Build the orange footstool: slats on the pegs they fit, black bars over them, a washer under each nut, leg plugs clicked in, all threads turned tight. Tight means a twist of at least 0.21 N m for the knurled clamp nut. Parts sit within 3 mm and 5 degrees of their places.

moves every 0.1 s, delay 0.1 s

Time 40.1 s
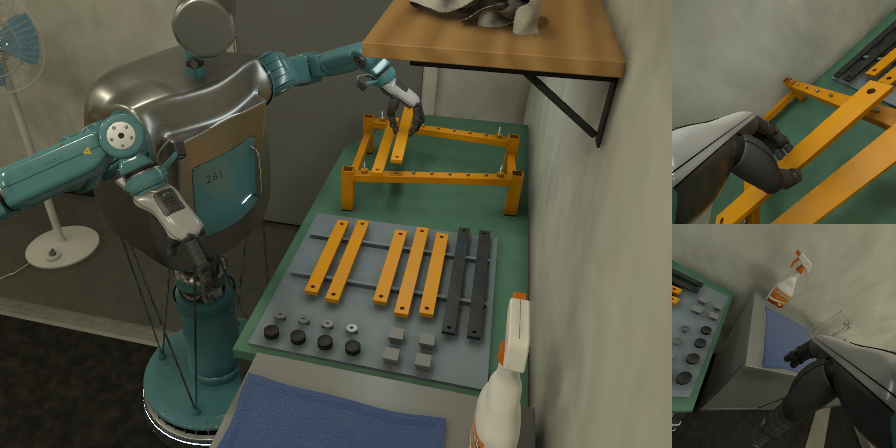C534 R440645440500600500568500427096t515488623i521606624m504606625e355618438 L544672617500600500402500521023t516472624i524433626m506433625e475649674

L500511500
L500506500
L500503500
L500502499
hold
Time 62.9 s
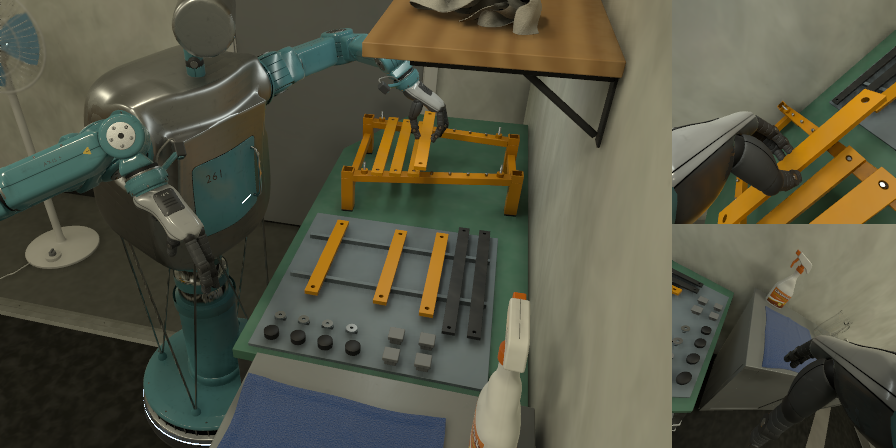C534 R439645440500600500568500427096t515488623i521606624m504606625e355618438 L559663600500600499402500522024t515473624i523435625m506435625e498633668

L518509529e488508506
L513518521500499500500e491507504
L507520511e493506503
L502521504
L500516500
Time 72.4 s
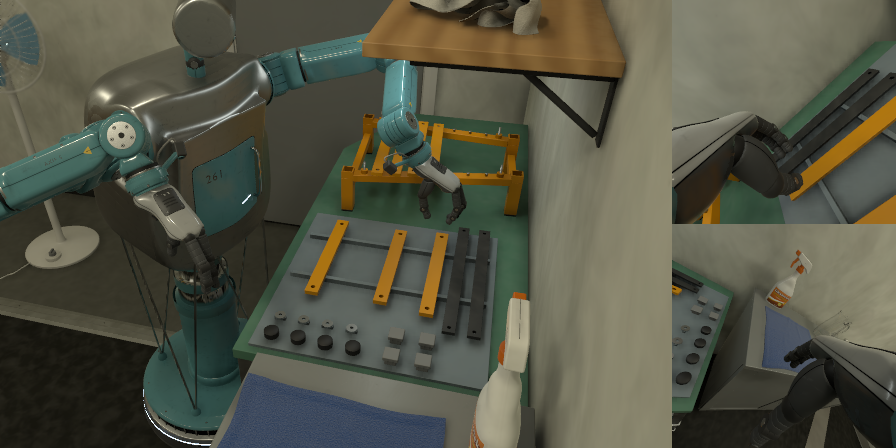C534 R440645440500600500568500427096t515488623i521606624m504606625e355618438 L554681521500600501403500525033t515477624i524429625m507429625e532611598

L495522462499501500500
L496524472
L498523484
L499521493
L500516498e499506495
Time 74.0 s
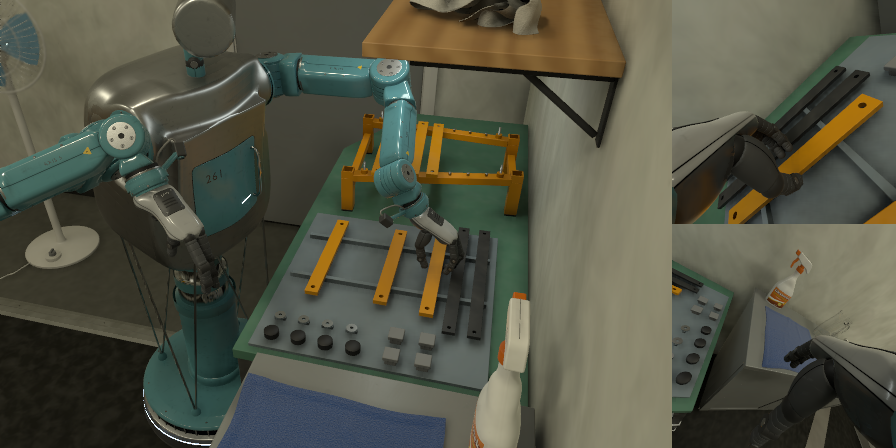C534 R440645440500600500568500427096t515488623i521606624m504606625e355618438 L553701508500600500404500527033t515477624i524429625m507429625e530623583

L500504500
hold
hold
Lt500498500i500503500m500503500
Lt500496500i500505500m500505500
L500501500
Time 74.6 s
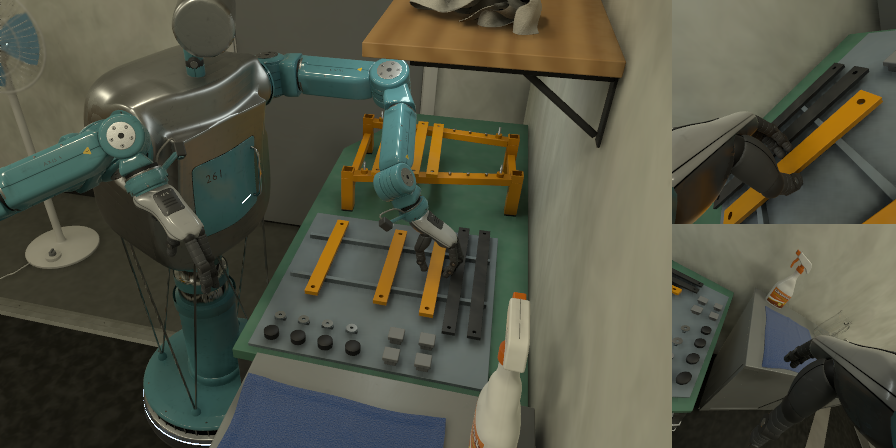C534 R439645440500600500568500427096t515488623i521606624m504606625e355618438 L553702508500600500404500527032t515477624i524430625m507430625e530624582

Lt500496500i500505500m500505500
Lt500501500i500501500m500501500
Lt501492498i499504499m499504498
Lt502483496i499508498m499508497
Lt502476493i498511497m499511496
Lt502478493
Lt502477493i499512497m500512496
hold
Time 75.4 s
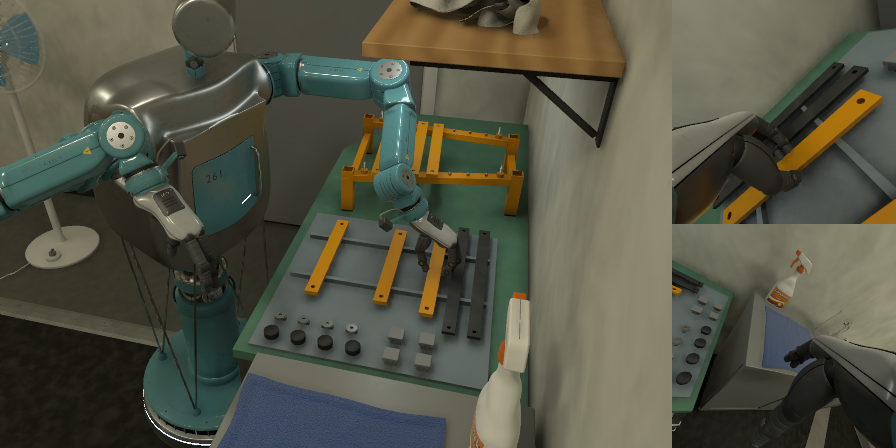C534 R439645440500600500568500427096t515488623i521606624m504606625e355618438 L553702508500600500404500527024t515473624i523435625m506435625e530624582

Li499512496
hold
L500499500
L500491500
L500480500
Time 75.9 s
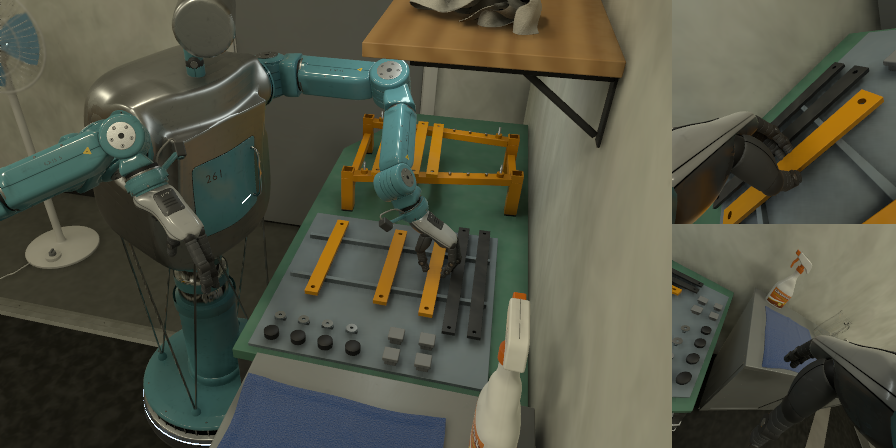C534 R440645440500600500568500427096t515488623i521606624m504606625e355618438 L553702508500600500404500527023t515474624i524435625m507435625e530623583

L500468500e500480504
L500458499e499475505
L500451500e498472507
L500448501
L500452502
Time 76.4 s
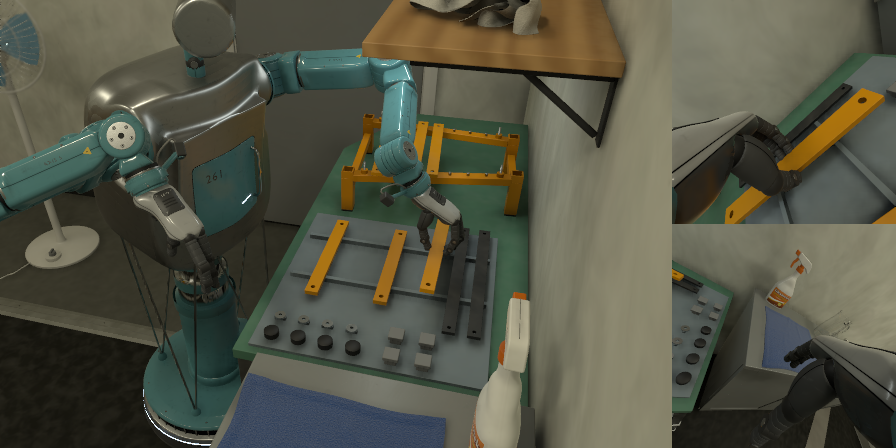C534 R440645440500600500568500427096t515488623i521606624m504606625e355618438 L553681508500600499404500527023t515474624i524435625m507435626e530611586

L501458505
L505470517
L508481530501499500500
L510491541e502494540
L511497547500499500500e501496546
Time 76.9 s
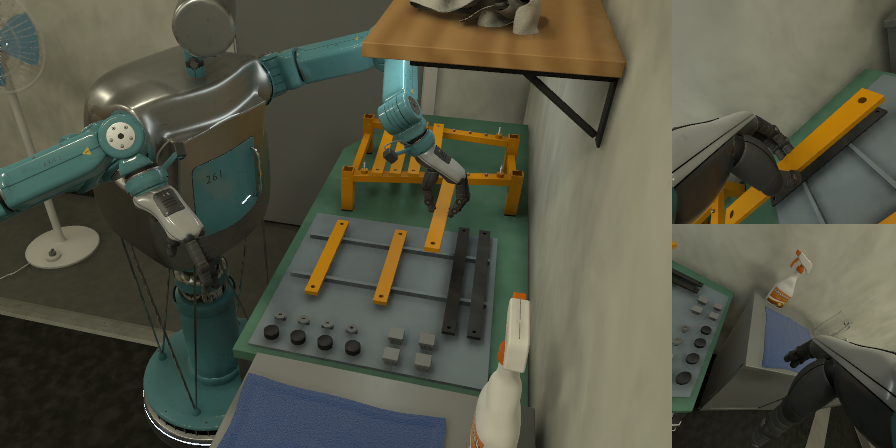C534 R440645440500600500568500427096t515488623i521606624m504606625e355618438 L555664517500600500403500526023t515474624i524435625m507435626e530604599

L512499551
L513499554
L514499554500499500500
L514499553
L513499553501499500500e486510547
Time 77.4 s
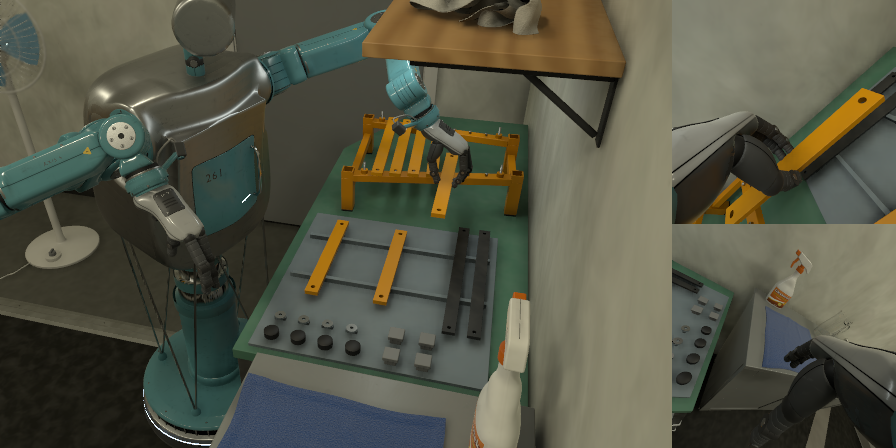C534 R440645440500600500568500427096t515488623i521606624m504606625e355618438 L561664543500600499403501525023t515474624i524435625m507435626e529607622

L512499553e483512545
L512499553501499501500e480515545
L513500554e478518542
L513499553500499500500e476519538
L513499553500498500500
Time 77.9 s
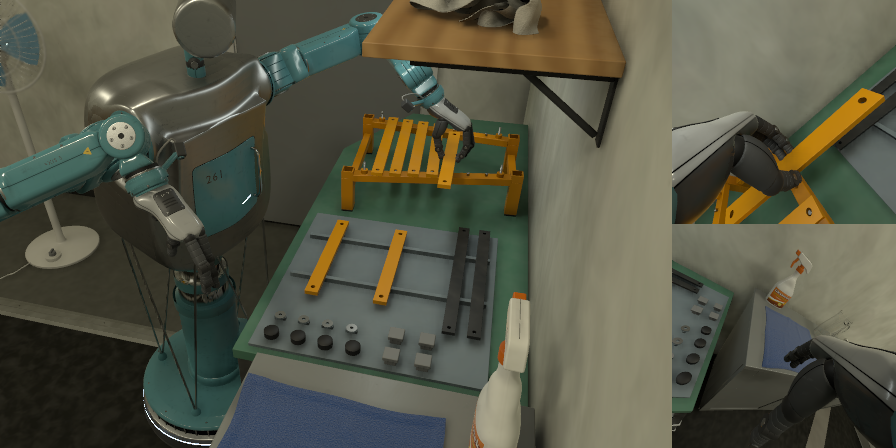C534 R440644440500600500568500427096t515488623i521606624m504606625e355618438 L568664572500600500403500524023t515474624i524435625m507435626e519615647

L513499553
L513499552501499500500
L512499547
L510502541
L508510531500499500500
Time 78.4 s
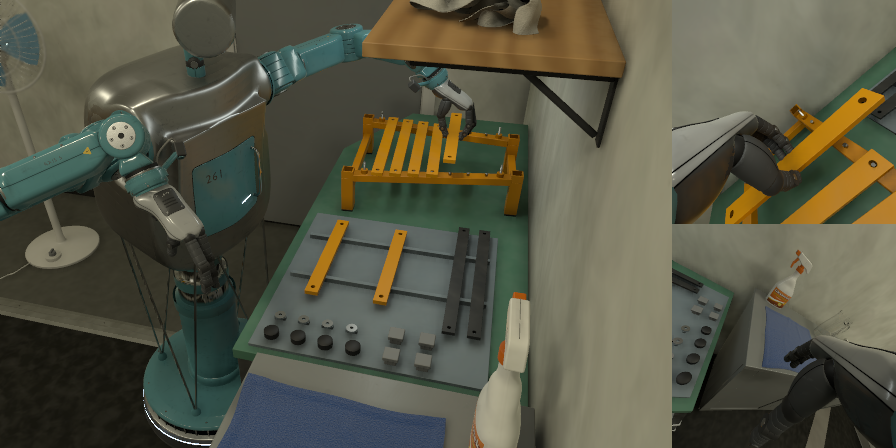C534 R439645440500600500568500427096t515488623i521606624m504606625e355618438 L575663602500600500402500522023t515474624i524435625m507435626e504627664

L505519521
L502522510
L501520503
L500515500
L500510500
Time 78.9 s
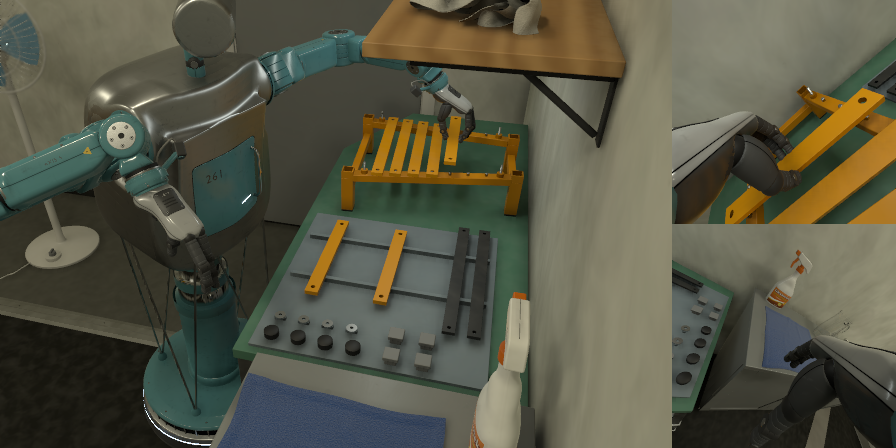C534 R440645440500600500568500427096t515488623i521606624m504606625e355618438 L577673609500600500402500521023t515474624i524435625m507435626e501630666

L500506500
L500503500
L500502500
hold
hold
